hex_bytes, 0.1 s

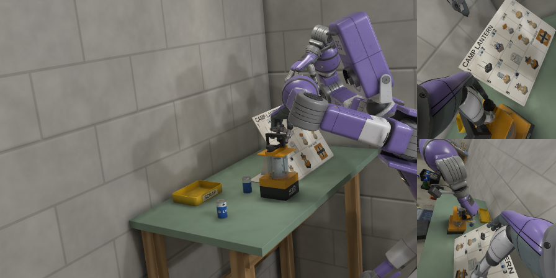R 339 292 1887, 0 100 0, -95 0 -32, 96, tips 15 -12 123, 21 106 124, 4 106 125, -13 107 122. L 225 443 1745, -16 98 -9, 46 -1 -89, 18, tips 15 -24 124, 15 -70 125, 7 -43 71, -10 -40 63. Base. Camera 643, -2 23 97, 99 11 0

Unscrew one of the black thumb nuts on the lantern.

8008008008008008000008008008008008008008008008008008008008028067FE8497FF994D0B7FF7F28008008008007FE801812800800800800800800
